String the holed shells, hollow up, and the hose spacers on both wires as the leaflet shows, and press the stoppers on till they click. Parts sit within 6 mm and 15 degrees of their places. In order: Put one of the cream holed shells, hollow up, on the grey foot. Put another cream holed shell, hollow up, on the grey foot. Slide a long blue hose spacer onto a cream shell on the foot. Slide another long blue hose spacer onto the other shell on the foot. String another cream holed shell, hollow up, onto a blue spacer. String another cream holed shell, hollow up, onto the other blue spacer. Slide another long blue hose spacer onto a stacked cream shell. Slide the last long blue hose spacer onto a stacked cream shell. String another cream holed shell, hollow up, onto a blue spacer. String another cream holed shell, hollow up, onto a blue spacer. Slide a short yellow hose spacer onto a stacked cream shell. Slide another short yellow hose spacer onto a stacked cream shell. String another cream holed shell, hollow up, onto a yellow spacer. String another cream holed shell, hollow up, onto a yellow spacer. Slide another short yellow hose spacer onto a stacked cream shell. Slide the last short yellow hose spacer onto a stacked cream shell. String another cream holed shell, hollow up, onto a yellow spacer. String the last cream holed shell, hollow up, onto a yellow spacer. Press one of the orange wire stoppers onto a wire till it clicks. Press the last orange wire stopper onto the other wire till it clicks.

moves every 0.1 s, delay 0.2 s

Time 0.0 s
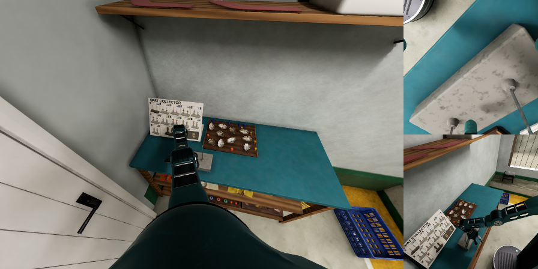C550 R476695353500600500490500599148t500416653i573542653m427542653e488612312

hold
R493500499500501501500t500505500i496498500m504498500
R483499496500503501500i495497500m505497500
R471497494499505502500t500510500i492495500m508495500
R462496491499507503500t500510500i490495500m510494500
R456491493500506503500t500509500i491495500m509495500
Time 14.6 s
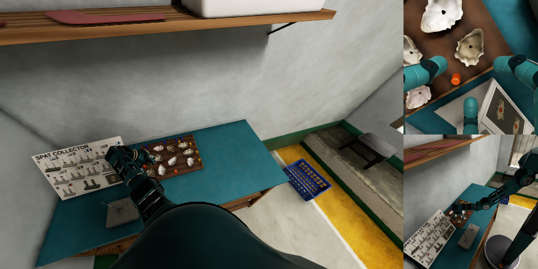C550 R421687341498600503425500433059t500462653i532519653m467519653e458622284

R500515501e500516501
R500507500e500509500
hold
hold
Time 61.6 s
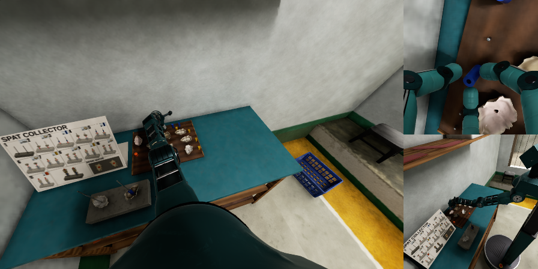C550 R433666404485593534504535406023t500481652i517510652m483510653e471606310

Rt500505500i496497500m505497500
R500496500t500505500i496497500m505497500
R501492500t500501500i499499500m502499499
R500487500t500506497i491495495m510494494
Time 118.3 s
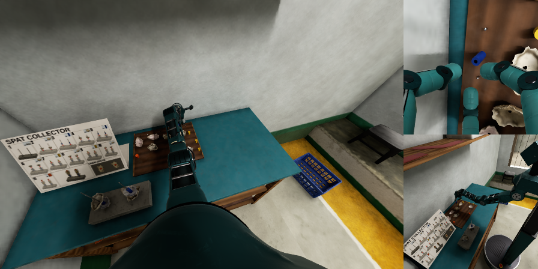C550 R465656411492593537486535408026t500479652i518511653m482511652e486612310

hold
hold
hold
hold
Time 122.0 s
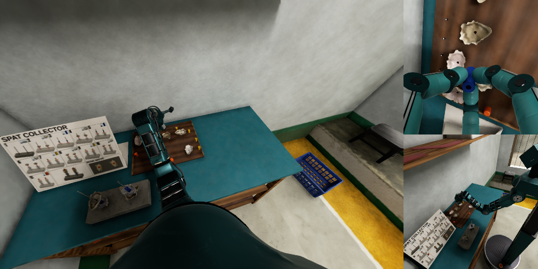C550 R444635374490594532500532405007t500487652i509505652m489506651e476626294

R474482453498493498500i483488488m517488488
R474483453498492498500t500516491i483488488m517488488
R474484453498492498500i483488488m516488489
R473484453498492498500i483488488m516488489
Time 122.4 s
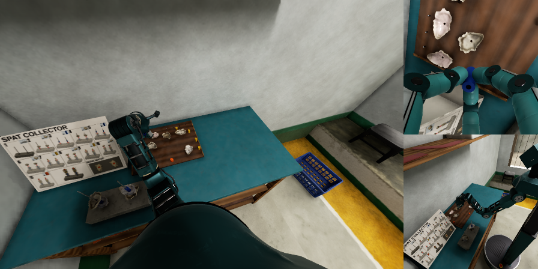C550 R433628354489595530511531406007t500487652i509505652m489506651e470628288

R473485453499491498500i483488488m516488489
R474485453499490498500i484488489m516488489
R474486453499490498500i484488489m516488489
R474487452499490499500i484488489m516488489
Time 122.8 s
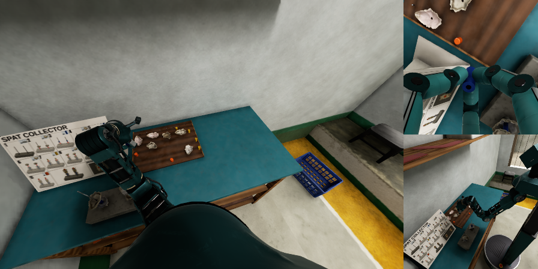C550 R423622336488595527522529407007t500487652i509505652m489506651e461628280

R474488452499489499500i484488489m516488489
R474489452499489498500t500511494i490491493m510491493
R474491453499489498500i490491493m510491493
R475492454499489498500i490491493m510491493
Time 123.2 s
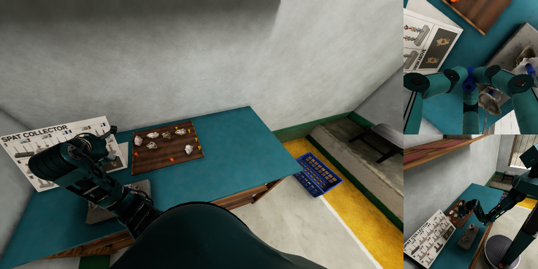C550 R411616313486596525539528412008t500487652i509505652m489506651e452625272

R477494458499490498500t500512494i490491493m510491493
R480496464500491499500i490491493m510490493
R484498471500493499500i490491493m510490493
R488498478500495500500i490491493m510490493
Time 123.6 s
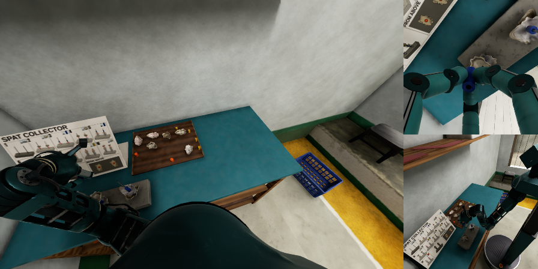C550 R401613294485596522553526419008t500487652i510506652m489506651e444622261

R494499488499497500500i490491493m510490493
R498500496i490491493m510490493
Ri490491493m510490493
Ri490491493m510490493
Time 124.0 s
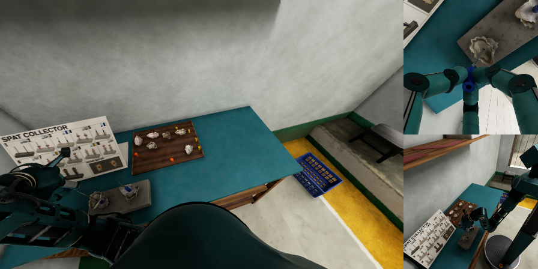C550 R396612286485597521558526423008t500487652i510506652m489506651e442621255

R500501501i490491493m510490493
R500507501i490490493m510490493
R500514501i491490493m509490493
R501513500t500513493i491490493m509490493
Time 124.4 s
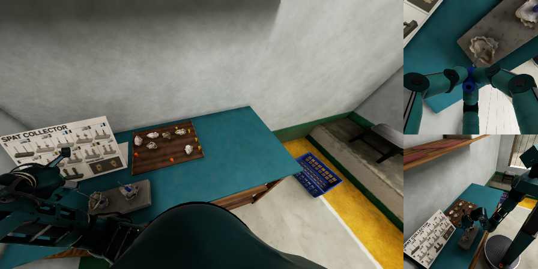C550 R396613286484597520558526423008t500487652i510506652m489506651e442621255

R501509500i491490493m509490493
R500506500i491490494m509490494
R500506500i491490494m509490494
Ri491490494m509490494
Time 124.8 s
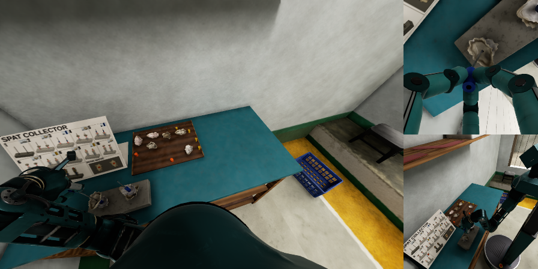C550 R396618286485597520558526423008t500487652i510506652m489506651e445625254

Ri491490493m509490493
Ri491490493m509490493
Ri491490493m509490493
R500503500i491490494m509490494
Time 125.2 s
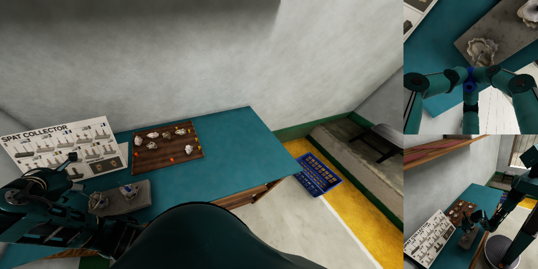C550 R396619286484597520558526423008t500487652i510506652m489506651e446626254

R500517500i491490494m509490494
R500531500i491490494m509490494
R501540499i490490493m509489494
R502542498t500517491i489489492m510488493
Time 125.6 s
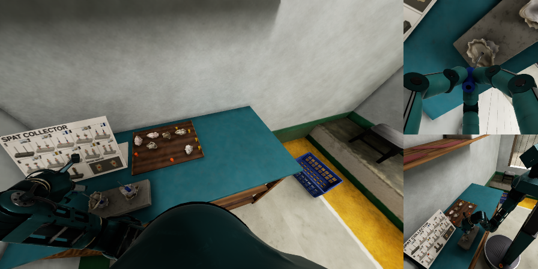C550 R396623286484596521558526423008t500486652i509505652m489506651e448627254

R502540498t500518490i488487491m512487491
R502537498t500515492i490490493m510490493
R502526498t500505498i497497498m503496498
R501513498t500499500i501500500m499500500
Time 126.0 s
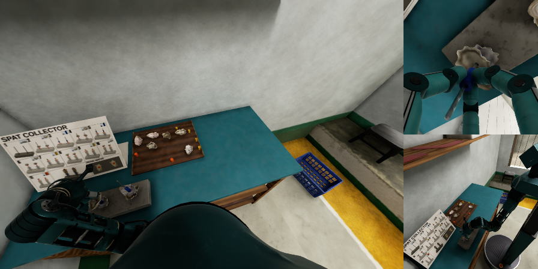C550 R396640286485597520558526423007t500486652i509505651m490506651e459636252

Ri501501500m499501500
Rt500499499i502501500m498501500
Rt500499499i502501500m498501500
Rt500498499i503502500m497502500
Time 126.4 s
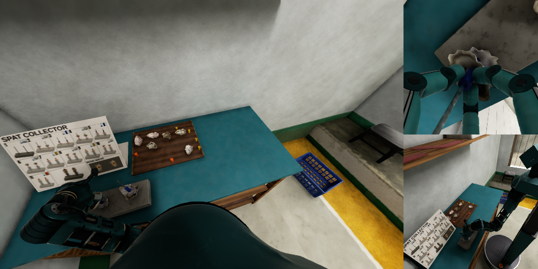C550 R396645286485597520558526423011t500483653i510506652m489507651e463639251

Rm498501500
hold
hold
Rt500501500i502501500
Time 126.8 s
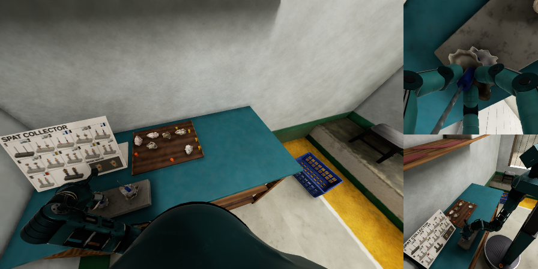C550 R396645286485597520558526423017t500480652i513507651m486508651e463639251

R500498501
R500492500e500493500
R501484500e501484499
R500477500e500478500
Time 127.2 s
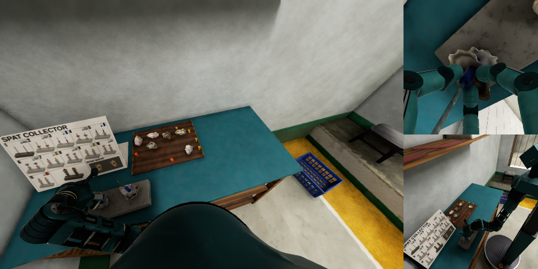C550 R396645286485597520558526423018t500481652i514508651m486508651e463639251

R500473500i501501501m498501501e498477500
R500474500i502501501e498478500
R500478500m498501501e500479500
R500479500t500499500e500479500
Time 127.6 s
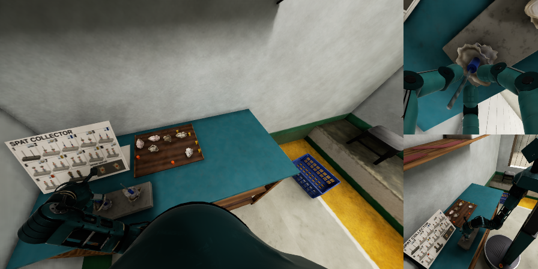C550 R396644286484597520558526423019t500481652i515509652m485509652e462639251

R500479500e501479500
R500478500e500478500
R500479500e501479499
R500478500e500479500
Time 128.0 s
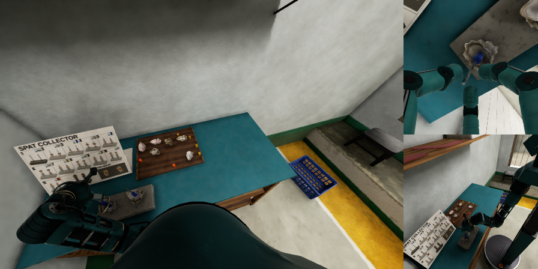C550 R396643286484597520558526423021t500481652i516509652m484509652e462638251

R500481500e501480499
R500486500e504482499
R500493500e504489499
hold
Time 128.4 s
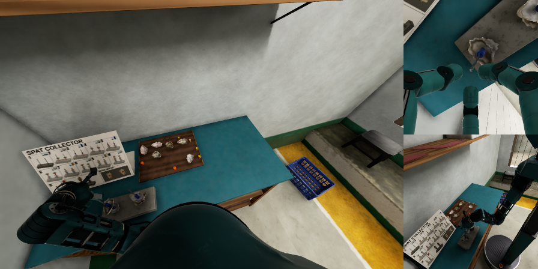C550 R396644286484597520558526423021t500480652i516509652m484509652e462639251

hold
hold
hold
R507494508499506501500m499501500
R514489517498513501500t500499500i502501500m498501500
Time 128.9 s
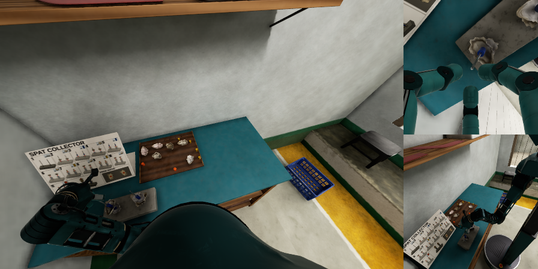C550 R396645286484597520558526423021t500480652i516509652m484509652e463639251

R519494523497517501500
R521502526497518501500t500497500i503502500m497502500
R523508527497519501500
R522511526498519501500t500497500i503501500m497502500
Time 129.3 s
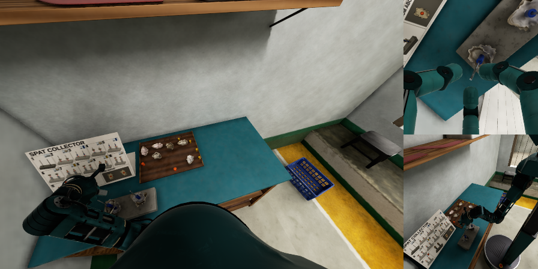C550 R401643292486597520545524414024t500480652i517510652m483510652e462638254

R522512525498519501500t500497500i503502500m497502500
R522512525498519501500t500497500
R523513525497519501500t500496500i504502500m496502500
R522514524497519501500
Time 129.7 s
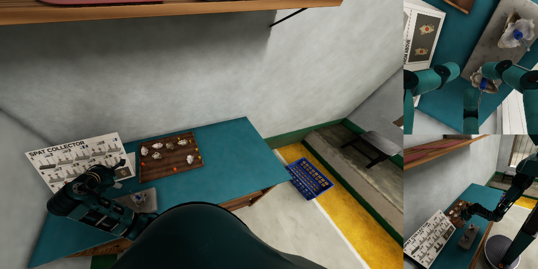C550 R411647303490598519519521404031t500476652i521512652m479512652e466639258

R522513524498519501500t500495500i505503500m496503500
R522514524498519501500t500497500i503502500
R523514524498519501500t500495500i504503500m496503500
R523514524498519501500t500497500
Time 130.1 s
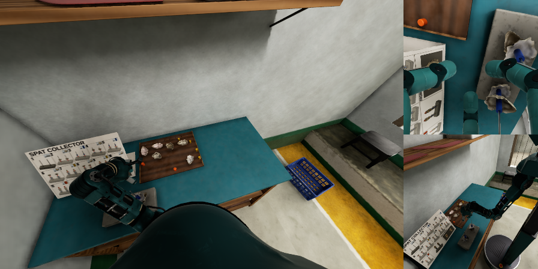C550 R420653314493598517490517402040t500471652i525514652m475514652e469640262

R523514523498519502500t500495500i504502500m496502500
R523514523498519502500t500497500
R523515523498519501500t500496500i503502500m497502500
R523514523499519501500i503502500
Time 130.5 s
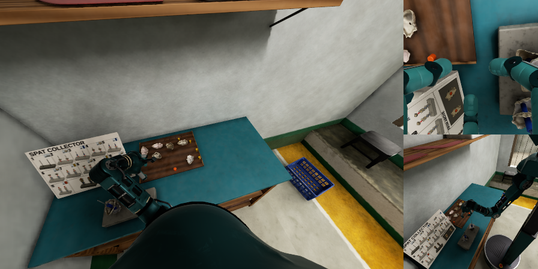C550 R430659324496599515463513408050t500466652i529517652m471517652e472640266

R523514523499519501500m498501500
R524515522498519501500
R525515522498519501500
R525515522498519501500
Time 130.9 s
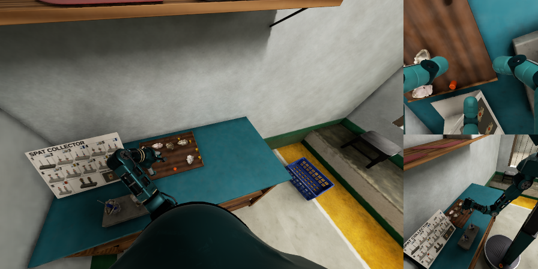C550 R440666334498599514438509422058t500463652i532519652m468518652e474639272

R525515522498519501500
R525515521498519501500
R526514521499519502500
R527514520499519502500
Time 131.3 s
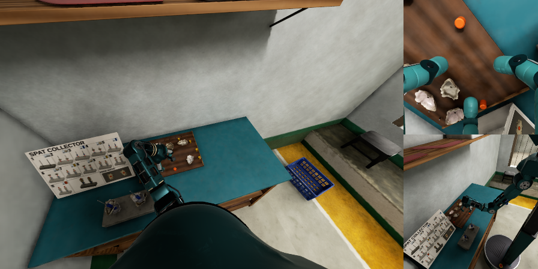C550 R450672342499599511420506440059t500462652i533519653m468519652e476637278

R528514520498519501500
R528514520498519501500
R528513519499519501500
R529513518499519501500
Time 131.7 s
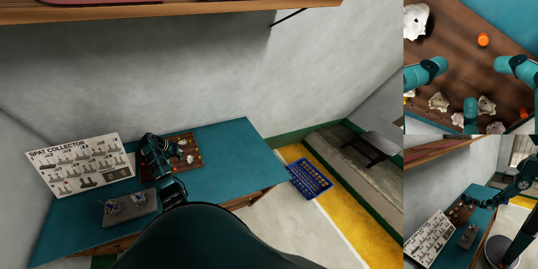C550 R463679352500600508405502468059t500462652i533519653m468519652e479633286

R530513517498519501500
R530512516498518501500
R527509512499516501500
R523507509500513501500
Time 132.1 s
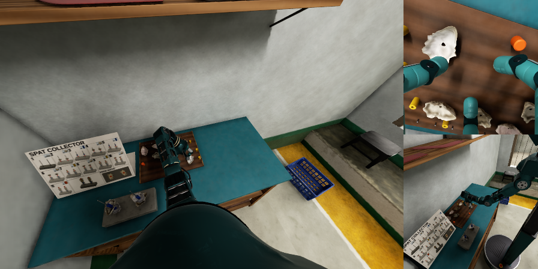C550 R475685360500600505400500497059t500462652i533519653m468519652e483628296

R513503505500507500500
R504501501
R500499500500501500500
hold
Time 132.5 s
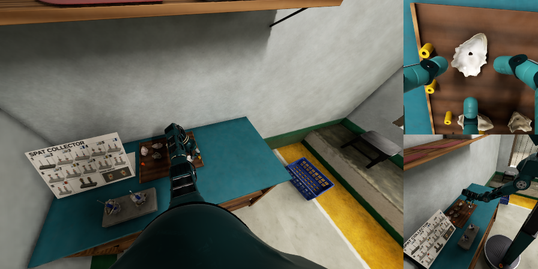C550 R484688364499600504401499515059t500462652i533519653m468519652e486623302

R500500500500500500500
R500502500
R499510501
R499518501
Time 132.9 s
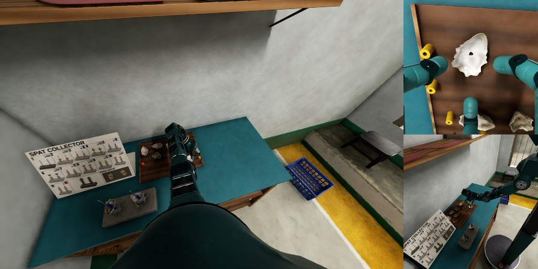C550 R485688365499600504401499516059t500462652i533519653m468519652e487623302

R499520501t500503499i495497499m505497499
R500518500t500501500i499499500m501499500
R500513500t500503500i496498499m504498499
R500509500t500499501i501501501m498501501
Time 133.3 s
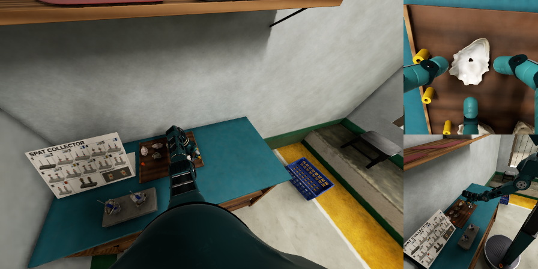C550 R485693365500600503401499516058t500463652i533519652m468519652e486621304

R500504500500501500500i501501500
Rt500499500
hold
Rt500503500i498499500m503498500
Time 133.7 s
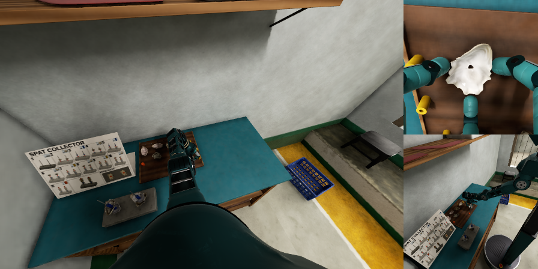C550 R484699365500600504401499517055t500464653i531518652m469518653e485618306

Rt500505500i496498500m505497500
hold
Rt500505500i496498500m505497500
Rt500505500i496498500m505497500
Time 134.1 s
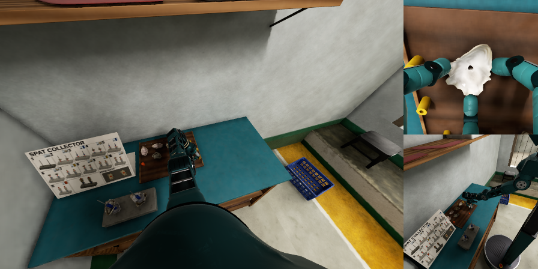C550 R485699365500600504401499517051t500466652i530517652m471517653e485618306

Rt500505500i496498500m505497500
Rt500501500i499500500m502499499
R500497500t500504498i495497498m506497497
R500493500t500507497i491495497m509495496
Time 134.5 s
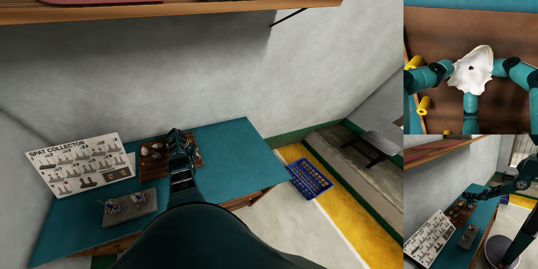C550 R485699365500600504401499517043t500471653i527516653m475514653e485618306

R500486500
R500481500
R500477500
R500477500i492495497
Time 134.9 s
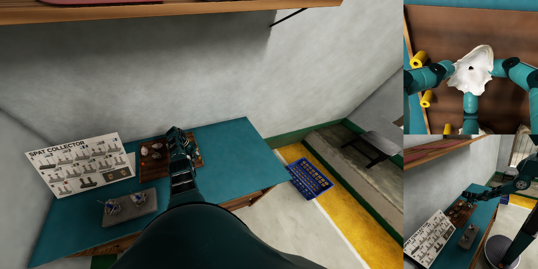C550 R484694365500600504401499517041t500471652i526515652m476514652e486620305

R500485500
hold
hold
hold
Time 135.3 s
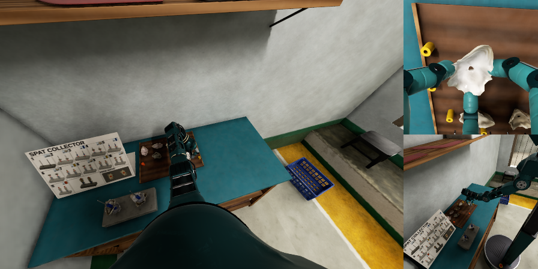C550 R484687365500600504401499517041t500471652i526515652m476514652e486622303

R494491494501493500500
R487481486502485500500
R484478479503482500500
R483478477504482500500
R483480478503481500500
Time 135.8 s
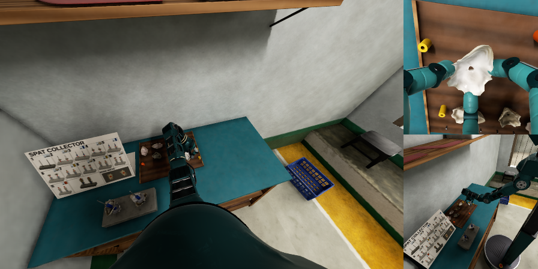C550 R482683362499600505400499507041t500471652i526515652m476514652e486627297

R483481479503481500500
R483482480502481499500
R482482479501481499500
R482482479501481499500
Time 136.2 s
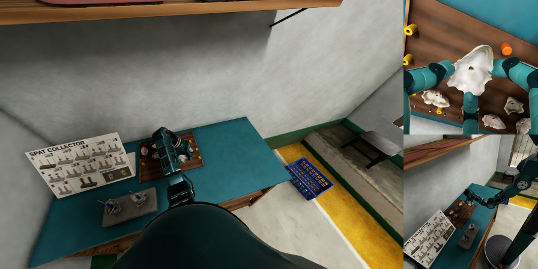C550 R476675354497600509402499482041t500471652i526515652m476514652e485636286

R482483479501481499500
R482484479501481499500
R482485479501481499500
R483485480500481499500
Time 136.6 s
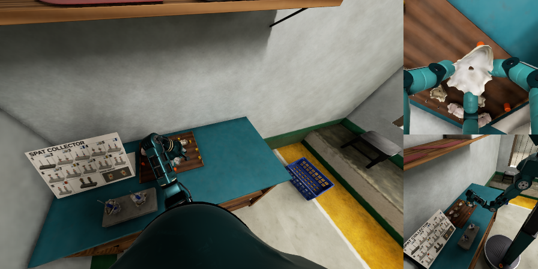C550 R467666344496599511412502452041t500471652i526515652m476514652e484639278

R483486480500481499500
R482486480500481500500
R482487479500481499500
R483487479500481499500
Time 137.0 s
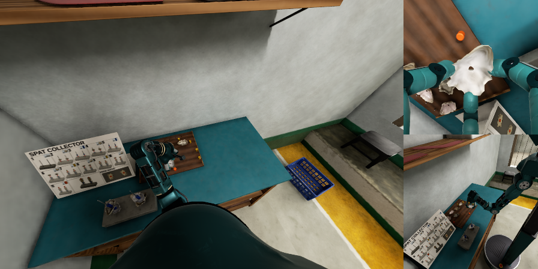C550 R459660335494599511429504429041t500471652i526515652m476514652e482641273

R483488480501481499500
R483488480501481499500
R483489480500482500500
R483490480500481500500
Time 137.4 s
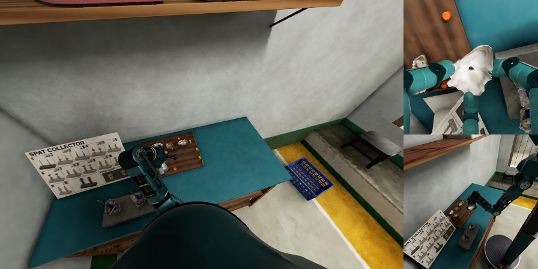C550 R452654326493599510453506412041t500471652i526515652m476514652e481642269

R483491480500481499500
R483491480501481499500
R483492480501481499500i492494497
R483493480500481499500i492494497
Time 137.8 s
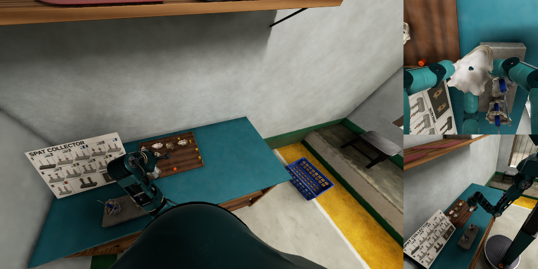C550 R444650317492599509479507402041t500471652i526515652m476514652e479643265

R483494480500482499500i492494497
R482495480500481500500i492494497
R482496480500481500500i492494497
R483498480500481499500i492494497
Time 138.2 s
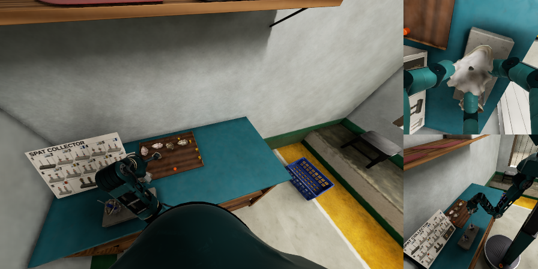C550 R437646308491599508507508401041t500471652i526515652m476514652e476643263

R483499480500481499500i492494497m507496498
R484501480500482499500i492494497
R486502483500485500500i493494497
R491501490500491500500i493494497
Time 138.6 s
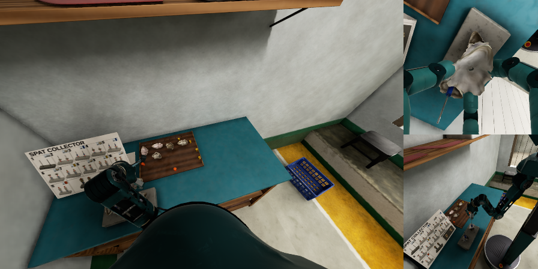C550 R430645300491599506532508406041t500471652i526515652m476514652e475643260

R497500497i493494497
R500500500i493494497
R501500500500500501500i493494497
R500500500i493494497m508495497
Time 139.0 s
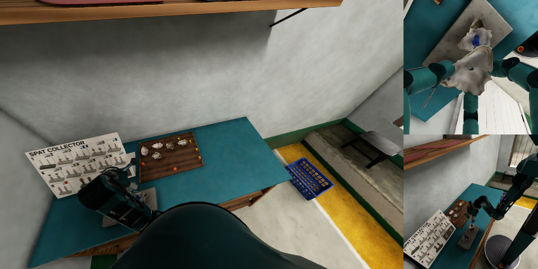C550 R425646295491599504549508413041t500471652i526515652m476514653e474643258

Ri493494497
Ri493494497
R500503501i493494497
R500506501i493494497
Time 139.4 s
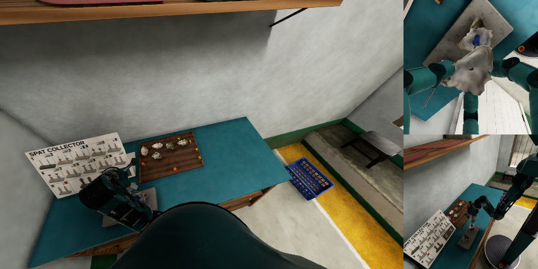C550 R425646295490599504549509413041t500471652i526515652m476514653e475643258

R501507500i493494497
R501507500i493494497
R500506500i493494497
R500505500i493494497
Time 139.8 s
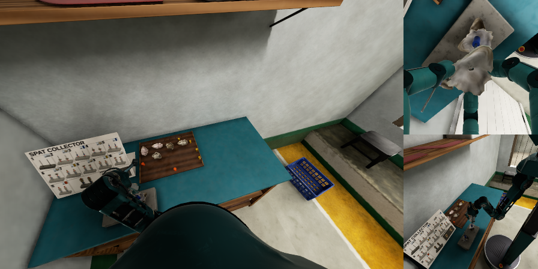C550 R425648295490599504549509413041t500471652i526515652m476514653e476644257

Ri493494497
R500501500i493494497
Ri493494497
Ri493494497
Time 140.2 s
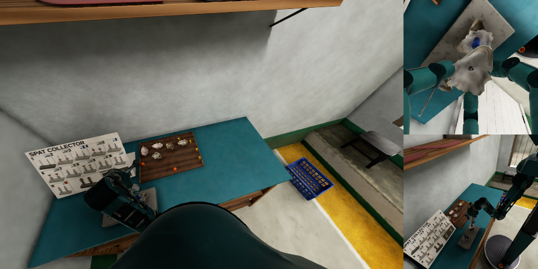C550 R425650295490599504549509413041t500471652i526515652m476514653e478644257

R500502500i493494497
R500516500i493494497
R500531500i493494497m507495497
R501537500i493494497
R501536499t500505499i495495498m506496498
